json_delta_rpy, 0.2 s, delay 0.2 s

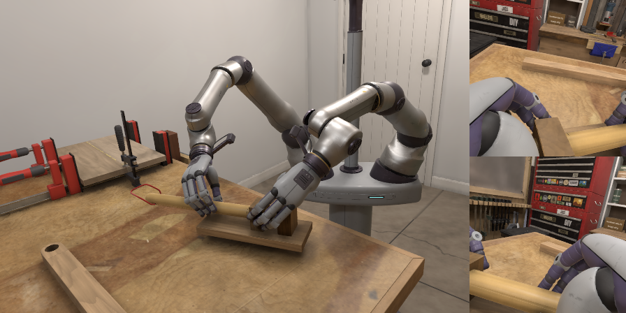R 632 -360 82, 40 43 -81, 92 -20 34, 22, tips 16 32 136, 24 72 137, 5 71 136, -13 67 133. L 652 -241 89, -13 -68 -72, -98 18 0, 47, tips 16 -21 137, 25 -84 138, 6 -84 138, -15 -82 134. Camera 1360 -89 488, -90 -26 -34, -24 97 -8

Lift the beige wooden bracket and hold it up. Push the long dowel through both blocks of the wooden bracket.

{"right": {"position": {"x": -0.1, "y": -0.2, "z": -7.9}, "grip": 0.07, "index": {"index_x": 0.9, "index_y": 1.1, "index_z": -0.1}}, "left": {"position": {"x": -0.5, "y": -0.8, "z": -8.2}, "grip": 0.30}}
